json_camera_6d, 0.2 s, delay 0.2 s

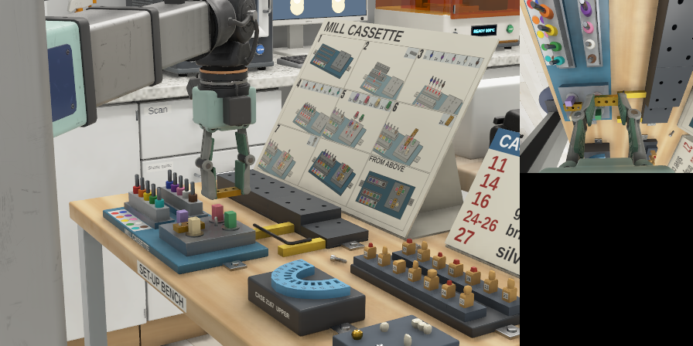R -46 16 1178, 1 97 26, 87 -13 47, 38. Camera 390, -1 -97 -25
{"arm": {"position": [-0.046, 0.016, 1.178], "rotation": [-0.490, -0.219, 0.844, 0.872, -0.131, 0.472], "gripper": 0.038}}

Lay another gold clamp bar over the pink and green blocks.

{"arm": {"position": [-0.047, 0.039, 1.146], "rotation": [-0.497, -0.214, 0.841, 0.868, -0.129, 0.479], "gripper": 0.030}}
